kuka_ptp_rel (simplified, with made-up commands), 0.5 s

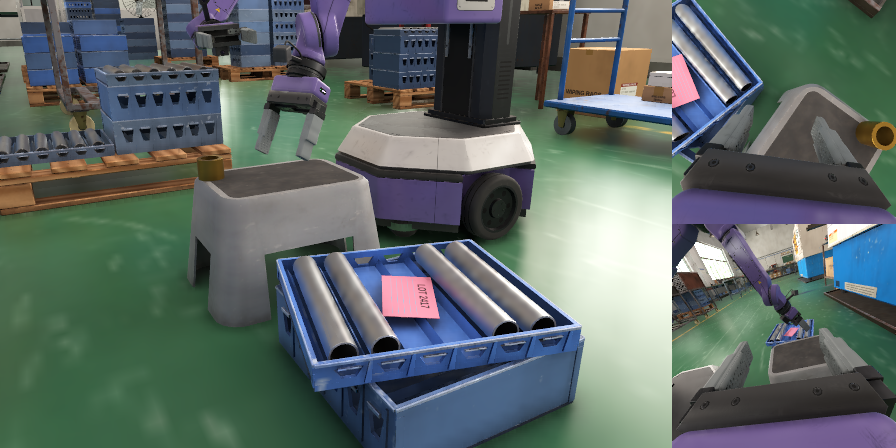R joints 103 45 40 89 54 -71 70, 518 -101 469, 0 100 -7, 100 -1 -8, 94. L joints 120 9 6 100 -108 -24 -45, 570 295 299, 44 21 -87, 43 -90 0, 82. Torso joints 248. Camera 928 1144 496, -45 -83 -34, -88 48 -1

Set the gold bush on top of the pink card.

L: PTP_REL {A1 -3.94, A2 -10.17, A3 5.42, A4 -9.79, A5 12.97, A6 1.26, A7 -15.11}
